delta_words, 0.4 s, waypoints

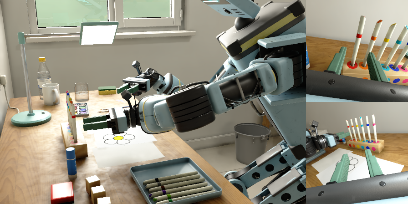R -121 333 1247, -49 6 -87, -87 1 49, 34. L -211 356 937, -98 8 -20, -20 2 98, 45. Base. Camera 461, 0 29 96, 100 1 0

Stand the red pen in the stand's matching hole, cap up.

R up 1 tipaway 0 L right 63 up 17 away 13 tipaway 2 tipright 13 open 5 B500500500
